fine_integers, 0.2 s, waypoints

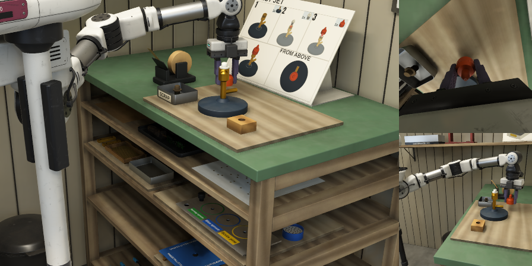R 852 -81 61, 0 0 -100, 79 -61 0, 40. Base. Camera -562 -996 556, 76 54 -37, 59 -81 2
85194,-8077,6149,-28156,-13900,19,3959,0,0,0

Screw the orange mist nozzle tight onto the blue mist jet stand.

84092,-8828,9949,-26695,-16535,22,2965,12,-4,0
